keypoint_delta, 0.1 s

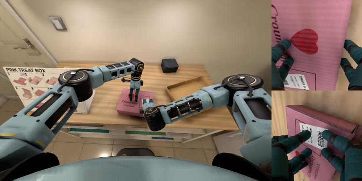R 70 536 259, -1 79 62, 2 62 -79, 17, tips 19 -17 131, 19 16 131, -19 16 131, -19 -17 131. L -6 562 365, -4 97 -23, 17 24 96, 87, tips 19 51 131, 19 -52 131, -19 -52 131, -19 52 131. Base. Head 0 54. Camera 617, 0 81 58, 100 0 0

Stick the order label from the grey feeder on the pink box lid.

R499500500501498504501504497t500500500i500500500m500501500r500500500 L500507496499495493504507521t499500500i500506502m500502501r500499500 B500500500
